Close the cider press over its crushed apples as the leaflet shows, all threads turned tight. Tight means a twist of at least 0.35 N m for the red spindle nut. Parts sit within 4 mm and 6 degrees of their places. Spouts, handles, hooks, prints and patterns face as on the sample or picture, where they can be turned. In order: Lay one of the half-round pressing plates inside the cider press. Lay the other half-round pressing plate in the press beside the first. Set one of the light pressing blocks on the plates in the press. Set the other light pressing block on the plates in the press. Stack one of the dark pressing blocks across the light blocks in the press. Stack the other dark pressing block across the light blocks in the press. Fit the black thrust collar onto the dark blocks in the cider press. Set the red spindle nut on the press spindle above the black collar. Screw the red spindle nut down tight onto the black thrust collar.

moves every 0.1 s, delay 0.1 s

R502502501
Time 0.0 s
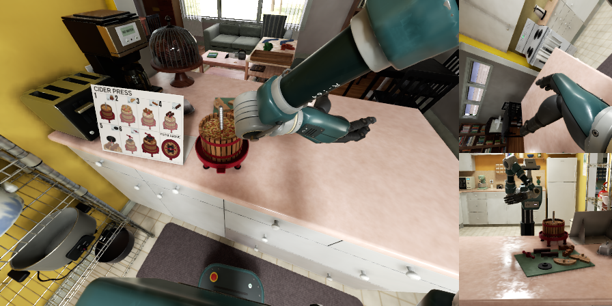C550 R563548323571496570567532434096t515488623i521606624m504606625r487607622l472604602e555487274 E510550

R502499501
R502492502e492487495
R502483502e492478495
R501478501e492473496
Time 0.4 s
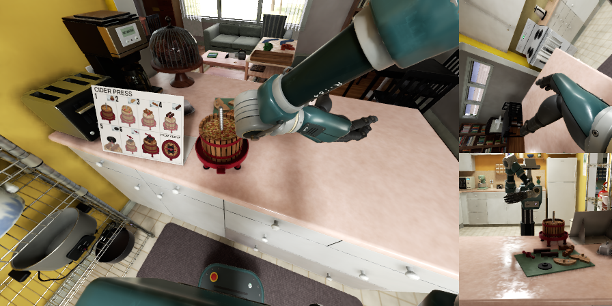C550 R563547323571495570567532433096t515488623i521606624m504606625r487607622l472604602e555488274 E510550

R501480501e492474497
R502486502e491478498
hold
hold
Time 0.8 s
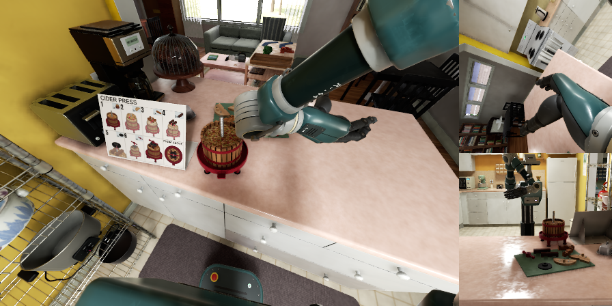C550 R563548323571495570567532433096t515488623i521606624m504606625r487607622l472604602e555488274 E510550

hold
hold
hold
hold
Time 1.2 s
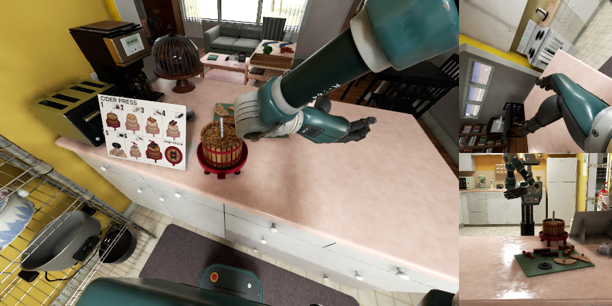C550 R563548323571495570567532433096t515488623i521606624m504606625r487607622l472604602e555487275 E510550

Rr500498500
Ri501500500m501500500r500475500l501490505
Ri502500500m502500500r501445484l504460505
Rr502440459l507438484
Ri502500500r503460446l506447457
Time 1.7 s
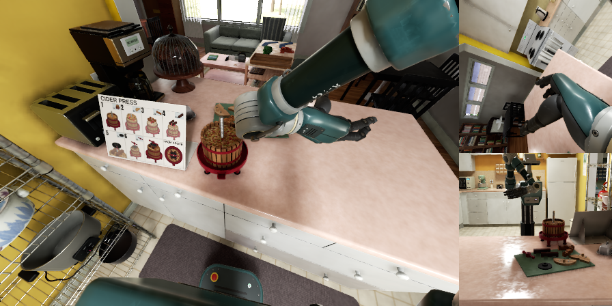C550 R563548323571495570567532433096t515488623i522605624m505606625r488566616l474579610e555487274 E510550

Rr501486460l503474455
Rr501498482l500496471
Rr500500495l500500493
R502502501t500503501i500494501m500497500l501500496
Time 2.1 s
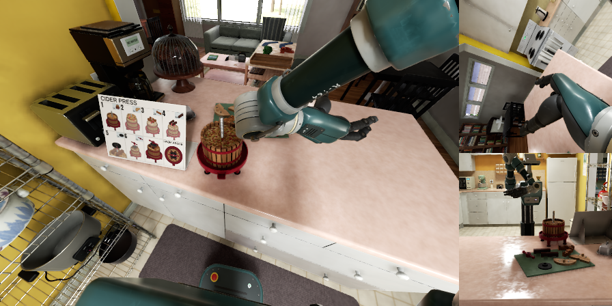C550 R563548323571495570567532433096t515488623i524605624m506606625r490540567l478539562e555487274 E510550

R501505501t500509501i500488501m500491500
R501507501t500511501i500486501m500488500
Rt500511500i500488500m500488500
Rt500511500i500489500m500488500
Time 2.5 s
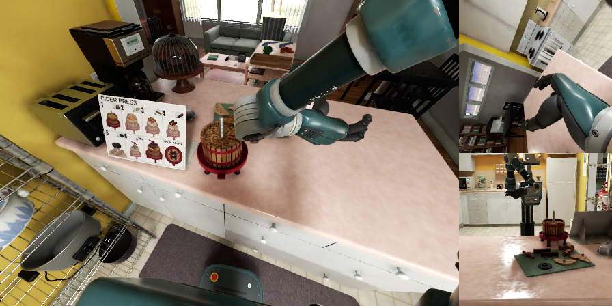C550 R563549323571495570567532433082t515497624i524592626m506596625r490540566l479539560e554488275 E510550

Rt500513500i500489500m500488500
Rt500514500i500489500m501488500
Rt500512500i500488500m501488500
R502502502t500511500i500488500m500488500
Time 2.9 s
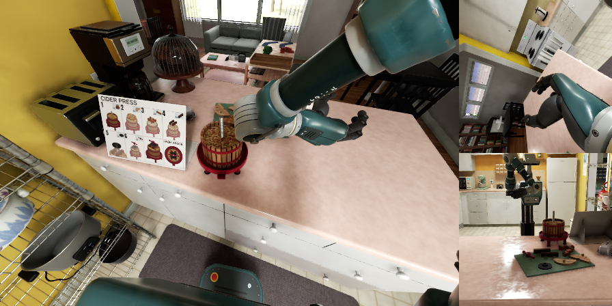C550 R563549322571495570567532433053t515512624i524579626m506582625r490540566l479539560e554488275 E510550

R503502503t500510500i500488500m500488500
R504503503t500509500i500494500m500489500
R503503503t500508500i500496500m500495500
Rt500503500m500496500
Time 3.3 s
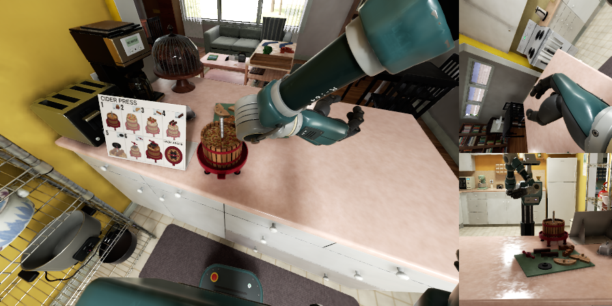C550 R563549323571495570567532433028t515524624i524567626m507568625r490540566l479539560e555488276 E510550

Rt500503500
Rt500503499i500498499m500497499
Rt500502500i500500499m500499500
R503504501500500502500
R504509501500502506500i500501500m500501500
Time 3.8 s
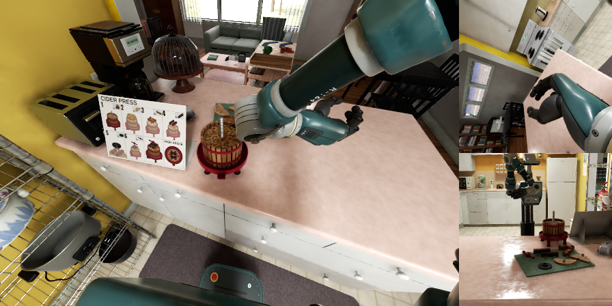C550 R563549323571495570567532433021t515528624i524564625m506564625r490540566l479539560e555488276 E510550

R506516501500503511500e501498496
R506523500500505516500e505498496
R506529499501507521500e510499496
R504535498502509526500e515501497
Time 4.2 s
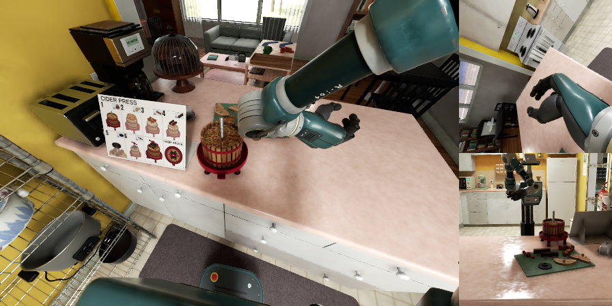C550 R565555323574505567560541431022t515528624i524565625m506565625r490540566l479539560e558489276 E510550

R500540498503511531500e520502496
R494544497504514536500e524504495
R486545497505517540500e527507495
R478543499506521543500e531509494
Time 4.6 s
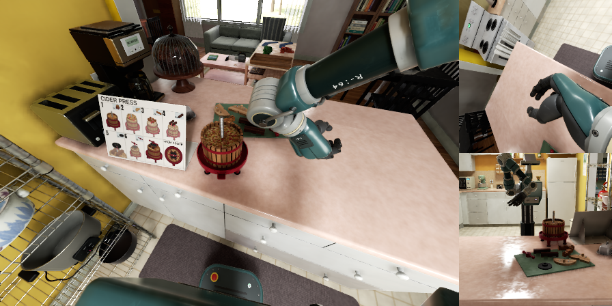C550 R564572321575534556527562426022t515528624i524565625m506565625r490540566l479539560e569492276 E510550

R469537503507525546500e533512492
R462529509508529549500e536514490
R458518517509533551500e538517488
R458504526509538552500e539519486
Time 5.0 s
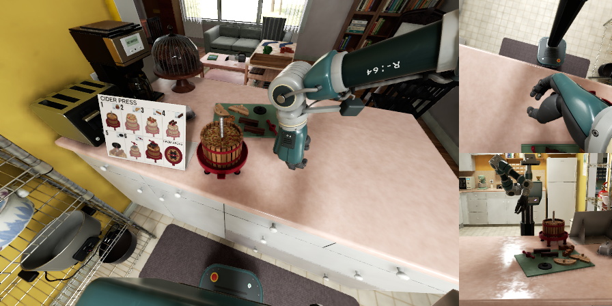C550 R551587320557573538460565436022t515528624i524565625m506565625r490540566l479539560e584498274 E510550

R463490537509542552500e539522483
R473476548508546553500e538524481
R490464557507549553500e537526478
R513455564506552552500e536527474
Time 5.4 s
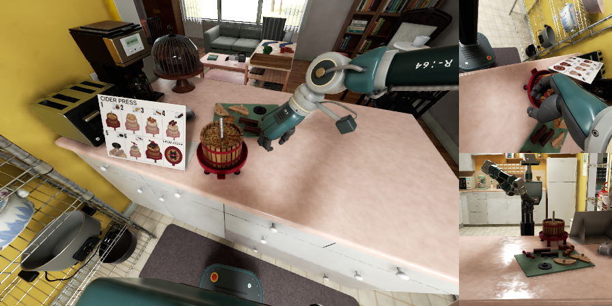C550 R533585333513595528403518484022t515528624i524565625m506565625r490540566l479539560e601510269 E510550

R538452567505554551500e533528471
R564454565504555550500e530528469
R588461559502555549500e527528468
R608471548501555547500
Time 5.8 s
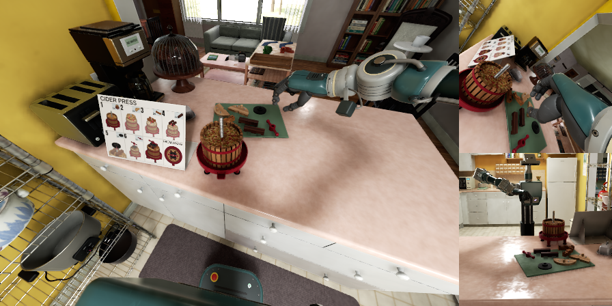C550 R544565359471586541430451552022t515528624i524565625m506565625r490540566l479539560e615524259 E510550

R622485534500554544500
R630499517500552541500
R631513501499550539500
R627524485498548536500
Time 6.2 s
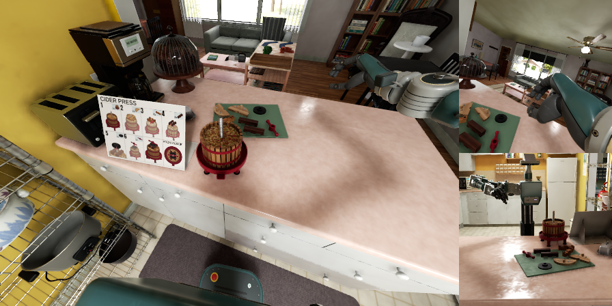C550 R590556374464564568520434573022t515528624i524565625m506565625r490540566l479539560e624537246 E510550

R617533473497544533500
R604539463497540529500
R589541458497537525500
R574540457497533522500
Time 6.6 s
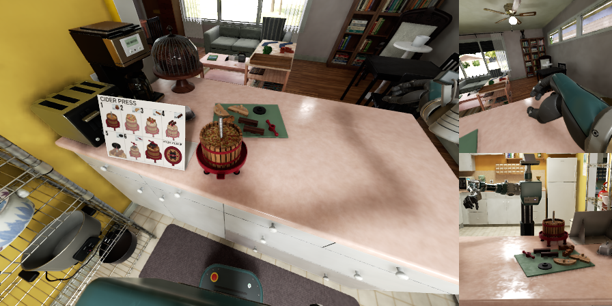C550 R638566365483553583583462541022t515528624i524565625m506565625r490540566l479539560e627546235 E510550

R559537459497527519500
R546533463497522515500
R534527470497517512500
R523520480498512508500
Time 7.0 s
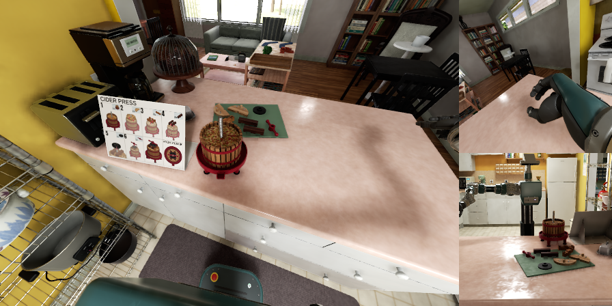C550 R664580347502554584599489505022t515528624i524565625m506565625r490540566l479539560e628552227 E510550

R514512490499507504500
hold
R503503501
hold
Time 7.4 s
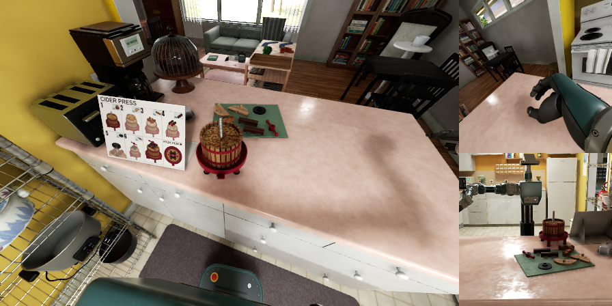C550 R671585341507556583600497493022t515528624i524565625m506565625r490540566l479539560e628553225 E510550

hold
B500500501
B502503509
B504507522
B507513539
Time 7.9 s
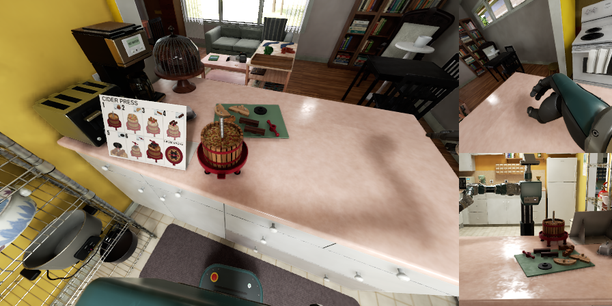C550 R671585341507556583600497493022t515528624i524565625m506565625r490540566l479539560e628553224 E510550

B509518553
B512522564
B513524571
B513526576
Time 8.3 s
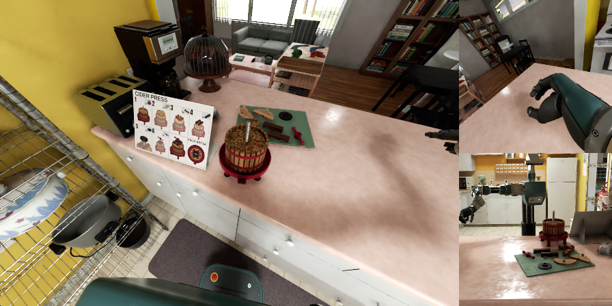C550 R670585342507556583600496494022t515528624i524565625m506565625r490540566l479539560e629553221 E510550

B513527578
B512526576
B512523570
B510520561
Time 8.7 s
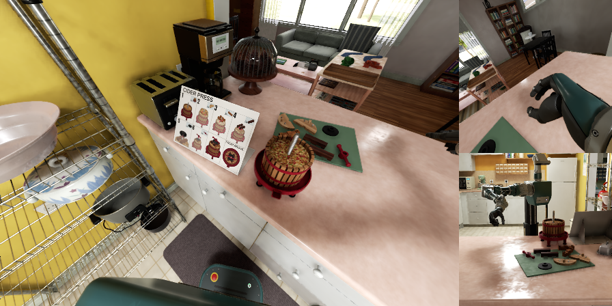C550 R670585341508556582600496493022t515528624i524565625m506565625r490540566l479539560e629553220 E510550

B509516549
B506512536
B504507521
B502503510
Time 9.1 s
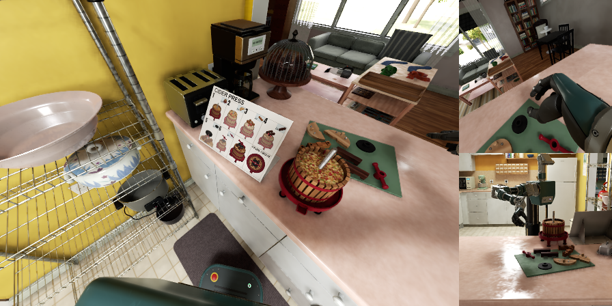C550 R671585341508556582600496493022t515528624i524565625m506565625r490540566l479539560e629553223 E511550

B506501513
B513503528
B521505547
B527508561
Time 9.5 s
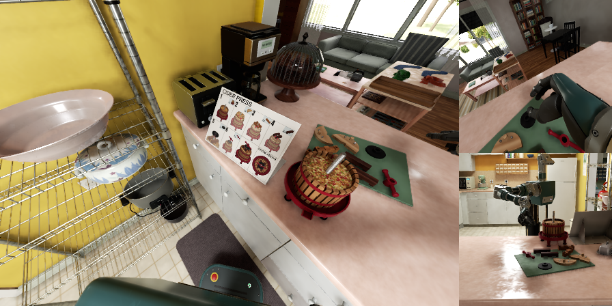C550 R671585342507555583600497493022t515528624i524565625m506565625r490540566l479539560e628553224 E510550

B532510570
B534511575
B533511575
B531509571
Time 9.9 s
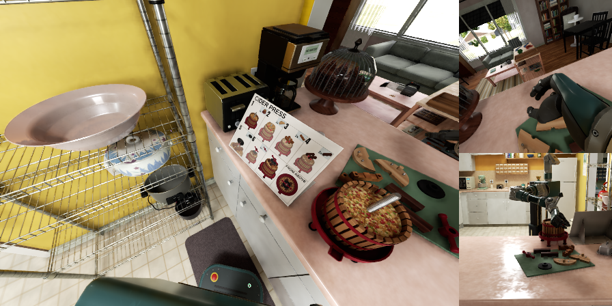C551 R669587341507557582600497493022t515528624i524565625m506565625r490540566l479539560e626553218 E511550

B528507562
B522506551
B515505536
R497499496500500500500 B508504519
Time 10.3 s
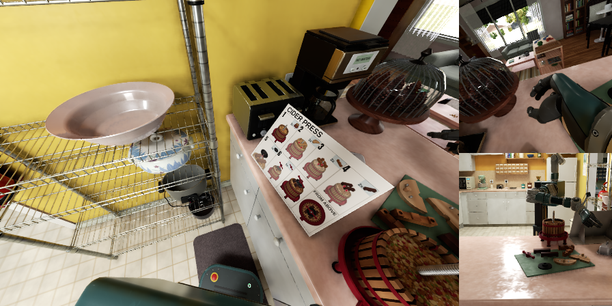C551 R667586338507556582600497493022t515528624i524565625m506565625r490540566l479539560e623554215 E510550

hold
hold
R500500499
hold
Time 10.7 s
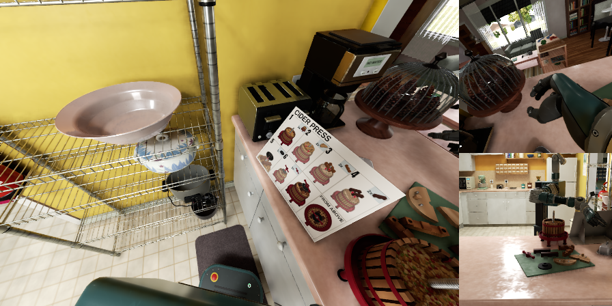C551 R667586338507556582600497493022t515528624i524565625m506565625r490540566l479539560e623555219 E510550

hold
hold
hold
hold
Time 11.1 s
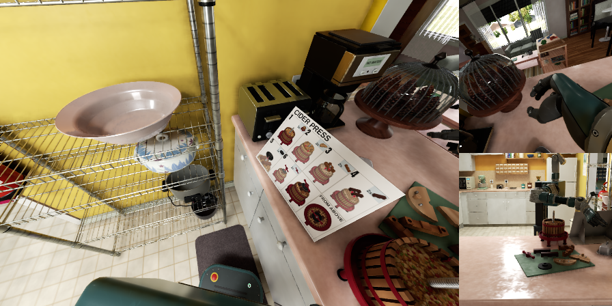C551 R667586339507556582600497494022t515528624i524565625m506565625r490540566l479539560e623554219 E510550

hold
E492499
E471496
E439492
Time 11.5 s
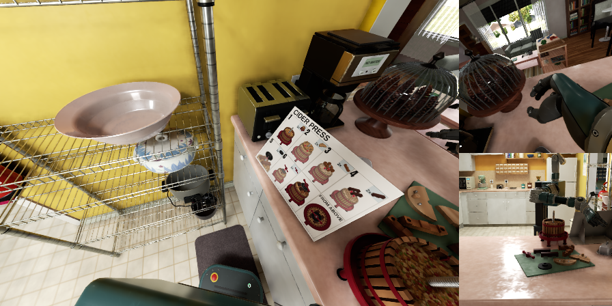C551 R666586341506556582600497495022t515528624i524565625m506565625r490540566l479539560e624554221 E510550

E405488
E375485
E354482
E344481
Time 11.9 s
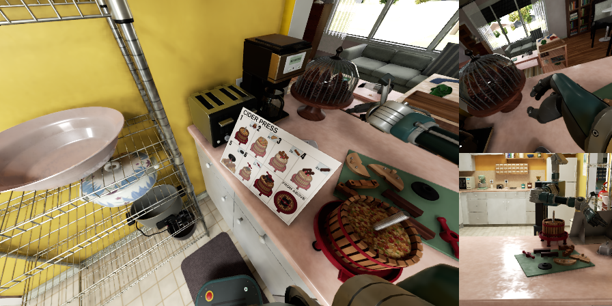C548 R612587394475556579595497532022t515528624i524565625m506565625r490540566l479539560e618555267 E488547

E345481
E359482
E383485
E417490
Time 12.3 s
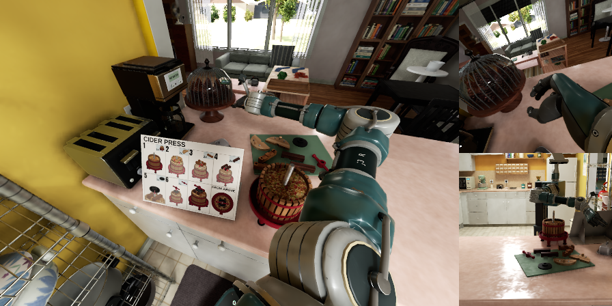C544 R494588428434556549558497581022t515528624i524565625m506565625r490540566l479539560e573557328 E452543

hold
hold
hold
R500500498
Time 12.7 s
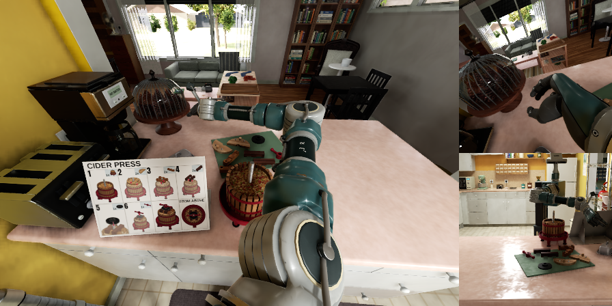C542 R451589422425556534539497592022t515528624i524565625m506565625r490540566l479539560e549557342 E440541

hold
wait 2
R503503498499501498500
R505505497497503496500
R509509497494505493500
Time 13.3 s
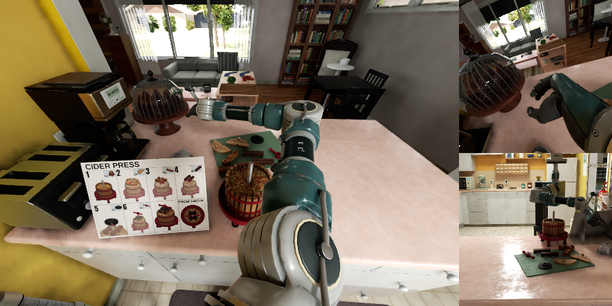C542 R450590422426558534539497592022t515528624i524565625m506565625r490540566l479539560e549557342 E439541

R511511497492507491500
R514515497491508489500
R515516496490509488500
R517517496489510487500
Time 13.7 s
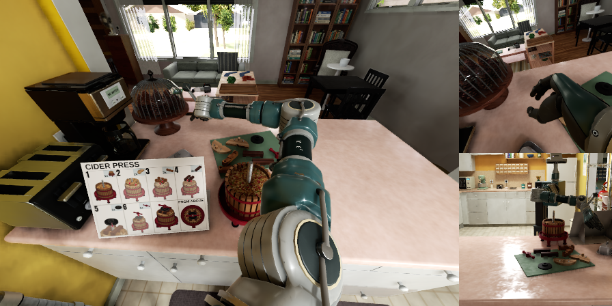C542 R455595421437571533548502588022t515528624i524565625m506565625r490540566l479539560e547556342 E439541

R516517497489510487500
R516517497489510487500
R516518497489509487500
R516517497489509487500
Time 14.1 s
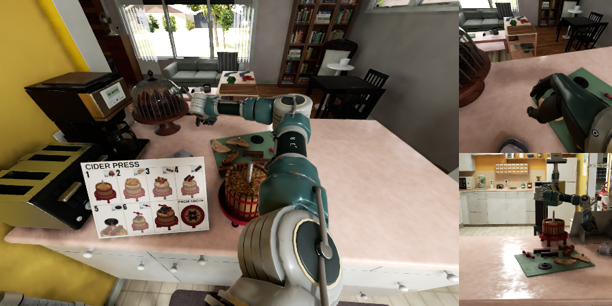C542 R463603420456585528560505580022t515528624i524565625m506565625r490540566l479539560e542554344 E439541

R516517497489510487500
R516518497489510487500
R516518498489510487500
R516520498489510487500e475504504
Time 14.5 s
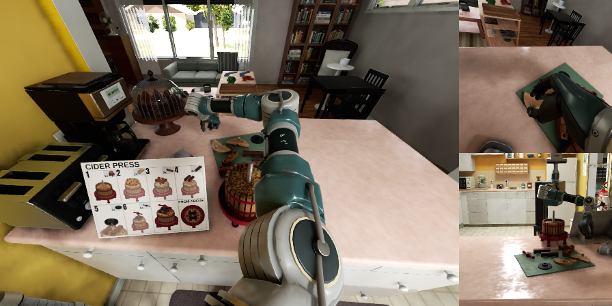C542 R470611419475595518571505570022t515528624i524565625m506565625r490540566l479539560e534552346 E439541

R515523498489509487500
R514528498490508488500
R511528498492508490500
R508523498494506493500
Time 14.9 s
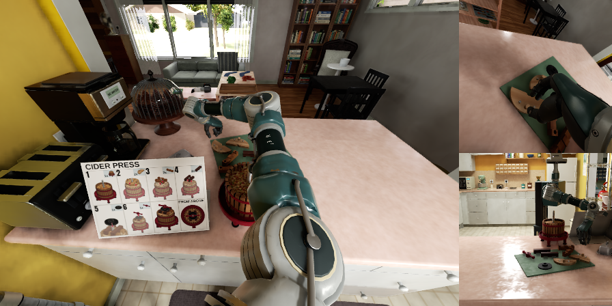C542 R476621419493600505580502560022t515528624i524565625m506565625r490540566l479539560e523554347 E439541

R505516498496504495500
R503507498
hold
R500500498500500500500
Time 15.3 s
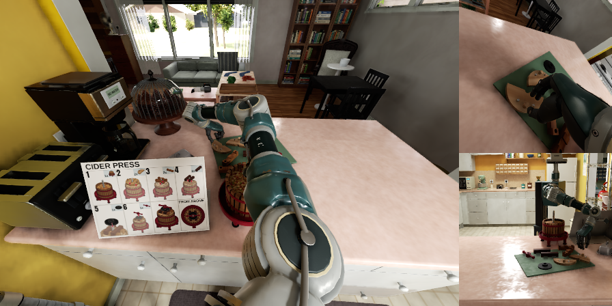C542 R478627418500600500583500556022t515528624i524565625m506565625r490540566l479539560e517557348 E439541

hold
R500500499
hold
R501501498
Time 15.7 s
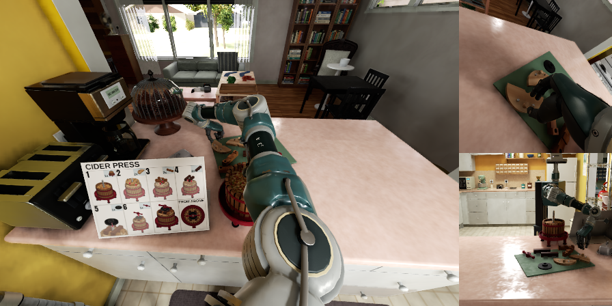C542 R478627418500600500583500556022t515528624i524565625m506565625r490540566l479539560e516557348 E439541

R502508497
R502516497
R503522497
R502522497t500503500i500499500m500498500
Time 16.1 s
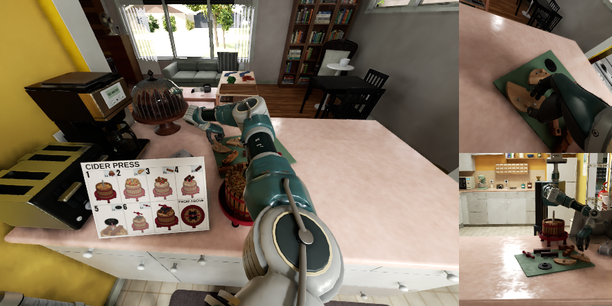C542 R478632418500600500583500556022t515528624i524565625m506565625r490540566l479539560e516558348 E439541

R502520497t500505500i500497500m500496500
R501515497t500505500m500496500
R501508498t500505500i500496500m500496500
Rt500505500i500496500m500495500
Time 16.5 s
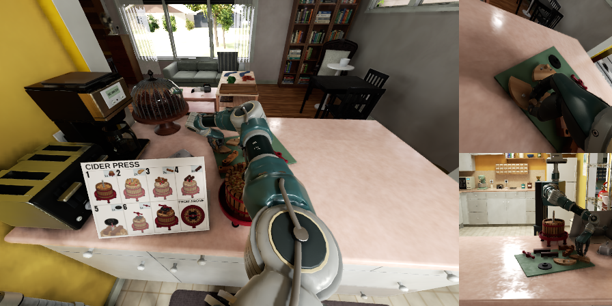C542 R479639417500600500583500556015t515533624i524563625m506562625r490540566l479539560e515561348 E439541

Rt500504500
Rt499500500i500496500m500501500
Ri500498500
Rt500506498m500497499
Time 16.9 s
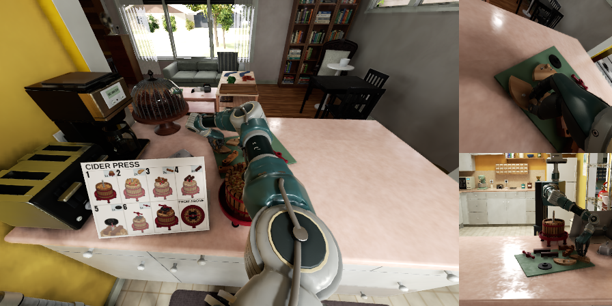C542 R479639418500600500583500556011t515534625i524559625m506560626r490540566l479539560e515562348 E439541

R501500497t501512496i499498499m500494498r500500497l500500498
R501499496t501510497i499499499l501500497
R502498495t501510497i499497499r500500497
Rr500500497l501501497
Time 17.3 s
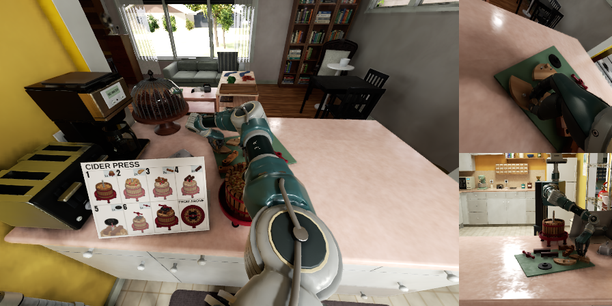C542 R479639417500600500583500556009t515536624i524560625m507560625r490540563l479539557e515561348 E439541

Rr500500497
Rm499494498l500500498
Rr500500497l500500498
R500498498
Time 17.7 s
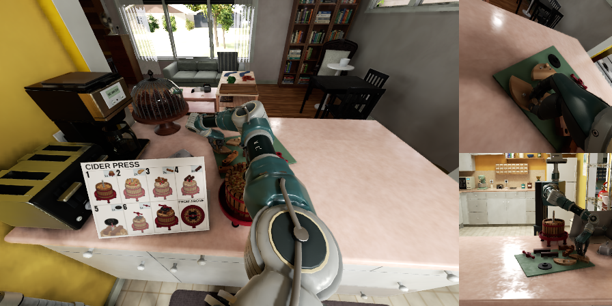C542 R479639417500600500583500556008t515536624i524559625m506560625r490540561l479539555e516561348 E439541

R500491498r500501497l500501498
R501481498
R501471498e504486500
R501466498500501500500i499496498r500501499l500501499
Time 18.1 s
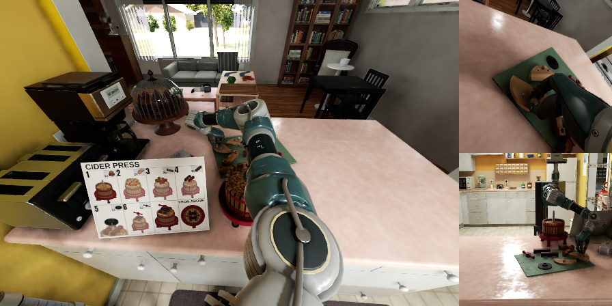C542 R479634416500600500583500556008t515537624i524560625m506560626r490541558l479540553e517560348 E439541

R500471498t501510497i499495498m500494497
R500480498t501511497m500493497l500501499
R500491499t501512496i499494498r499501499l500501499
R500497499m500493497
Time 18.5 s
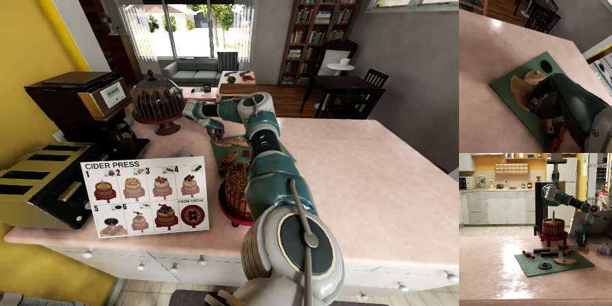C542 R479623417500600500584500555008t516537624i524559625m506559626r490541557l478541552e519555348 E439541

Rr499501499
Rr500501499
B498499500
B490495500
B477489500
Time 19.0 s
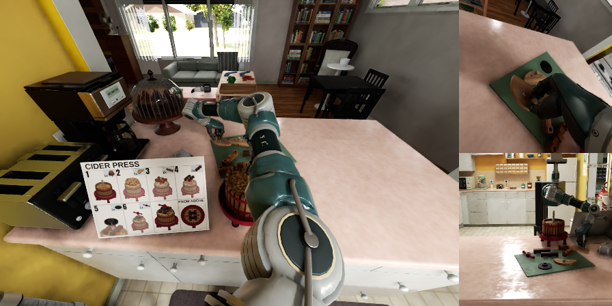C542 R479623417500600500584500555007t516537624i524559625m506559626r490543556l478542551e519555348 E439541

B462482501
B451477500
B445474500
B446475500
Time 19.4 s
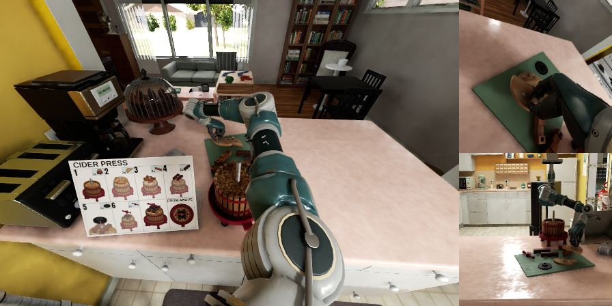C542 R481623417500600500584500555007t516537624i524559625m506559626r490543556l478542551e522555347 E439541

B451477501
B460481501
Rt500511496m500492496 B473487501
B488494500
